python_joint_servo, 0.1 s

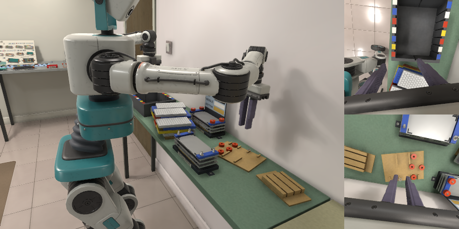R joints 89 34 -82 79 -92 97 -144, 543 -201 145, 0 0 -100, -16 99 1, 23. L joints 93 85 -77 134 101 -101 -19, 301 335 177, 0 1 -100, 94 35 0, 91. Torso joints 344. Base. Camera 1 -863 500, 32 87 -37, 94 -33 2
right.servo_j([1.560, 0.593, -1.440, 1.376, -1.598, 1.690, -2.521])
right.gripper.move(0.023)
left.servo_j([1.621, 1.476, -1.352, 2.338, 1.759, -1.764, -0.331])
left.gripper.move(0.091)
torso.move(0.344)
base.move(0.000, 0.000, 0.000)

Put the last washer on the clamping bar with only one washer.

right.servo_j([1.551, 0.466, -1.458, 1.134, -1.634, 1.655, -2.669])
left.servo_j([1.621, 1.477, -1.352, 2.338, 1.761, -1.764, -0.331])
